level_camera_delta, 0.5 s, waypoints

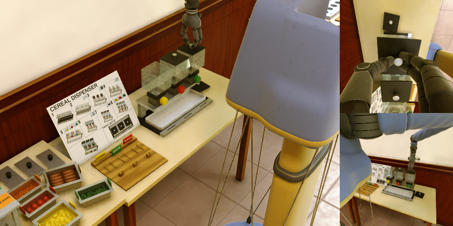R 123 1153 2155, 1 100 -2, 75 -2 -66, 10, tips 0 -16 175, 15 17 177, -15 17 178. Base. Camera 1522, 1 60 80, 100 -1 0

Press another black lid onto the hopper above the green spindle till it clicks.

R500498500499500499507t500496500i500504500m500504500 B500500501
